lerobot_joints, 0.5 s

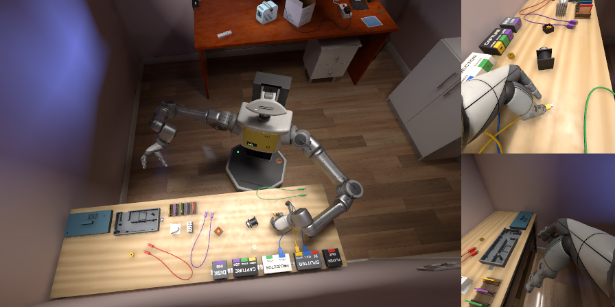R joints -11 86 50 118 -117 98 -82, 465 -540 243, 55 15 -82, 25 -97 0, 104, tips 9 -10 133, 25 112 135, 6 113 135, -11 113 131. L joints 52 66 -44 101 -83 72 -164, 525 188 34, -43 -17 -88, -78 56 27, 7, tips 16 -34 134, 16 -67 136, 7 -47 80, -11 -43 72. Torso joints 454. Base. Camera 806 35 1335, -43 -15 -89, -26 96 -3
{"right_j1.pos": -11.0, "right_j2.pos": 86.3, "right_j3.pos": 49.8, "right_j4.pos": 118.4, "right_j5.pos": -116.7, "right_j6.pos": 98.3, "right_j7.pos": -81.5, "right_grip.pos": 100, "right_thumb_x.pos": 8.8, "right_thumb_y.pos": -10.0, "right_thumb_z.pos": 133.1, "right_index_x.pos": 24.9, "right_index_y.pos": 112.3, "right_index_z.pos": 134.9, "right_middle_x.pos": 6.5, "right_middle_y.pos": 112.7, "right_middle_z.pos": 135.3, "right_ring_x.pos": -11.4, "right_ring_y.pos": 113.1, "right_ring_z.pos": 131.3, "left_j1.pos": 51.6, "left_j2.pos": 65.6, "left_j3.pos": -44.4, "left_j4.pos": 101.4, "left_j5.pos": -82.7, "left_j6.pos": 72.1, "left_j7.pos": -164.0, "left_grip.pos": 7, "left_thumb_x.pos": 15.8, "left_thumb_y.pos": -33.9, "left_thumb_z.pos": 134.2, "left_index_x.pos": 16.5, "left_index_y.pos": -67.2, "left_index_z.pos": 135.7, "left_middle_x.pos": 6.8, "left_middle_y.pos": -47.1, "left_middle_z.pos": 80.4, "left_ring_x.pos": -10.6, "left_ring_y.pos": -43.5, "left_ring_z.pos": 71.6, "t1.pos": 453.6, "forward.pos": 0.0, "left.pos": 0.0, "turn_left.pos": 0.0}

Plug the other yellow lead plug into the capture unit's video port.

{"right_j1.pos": -10.9, "right_j2.pos": 86.4, "right_j3.pos": 49.7, "right_j4.pos": 118.3, "right_j5.pos": -116.7, "right_j6.pos": 98.2, "right_j7.pos": -81.5, "right_grip.pos": 100, "right_thumb_x.pos": 8.8, "right_thumb_y.pos": -9.9, "right_thumb_z.pos": 133.1, "right_index_x.pos": 24.9, "right_index_y.pos": 112.2, "right_index_z.pos": 134.9, "right_middle_x.pos": 6.5, "right_middle_y.pos": 112.7, "right_middle_z.pos": 135.4, "right_ring_x.pos": -11.4, "right_ring_y.pos": 113.1, "right_ring_z.pos": 131.4, "left_j1.pos": 49.4, "left_j2.pos": 67.0, "left_j3.pos": -44.0, "left_j4.pos": 103.3, "left_j5.pos": -83.0, "left_j6.pos": 70.8, "left_j7.pos": -164.2, "left_grip.pos": 7, "left_thumb_x.pos": 15.9, "left_thumb_y.pos": -33.6, "left_thumb_z.pos": 134.4, "left_index_x.pos": 16.2, "left_index_y.pos": -67.4, "left_index_z.pos": 135.7, "left_middle_x.pos": 6.7, "left_middle_y.pos": -46.9, "left_middle_z.pos": 80.4, "left_ring_x.pos": -10.6, "left_ring_y.pos": -43.4, "left_ring_z.pos": 72.0, "t1.pos": 453.4, "forward.pos": 0.1, "left.pos": 0.1, "turn_left.pos": 0.0}
